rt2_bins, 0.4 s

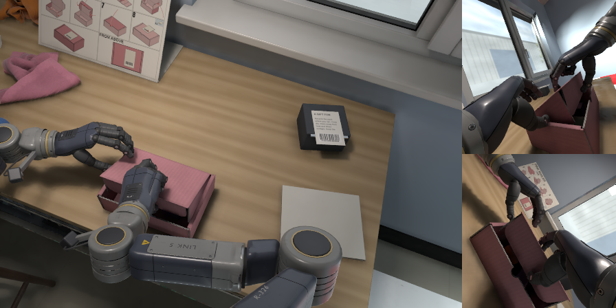R 428 29 106, 49 -9 -87, 78 50 38, 59, tips 16 11 124, 23 89 125, 6 82 125, -10 40 63, -22 39 56. L 467 133 105, 20 -76 -61, -49 46 -74, 45, tips 15 -17 124, 21 -77 126, 4 -77 125, -12 -78 121, -27 -80 109. Base. Camera 122 -223 807, 55 16 -82, 38 -92 8

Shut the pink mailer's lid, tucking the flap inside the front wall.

0 125 128 140 128 127 126 108 128 127 128 129 130 128 128 130 128 128 129 126 128 129 127 128 128 128 128 128 128 89 128 128 128 128 128 128 128 128 128 128 128 128 128 128 128 128 128 128
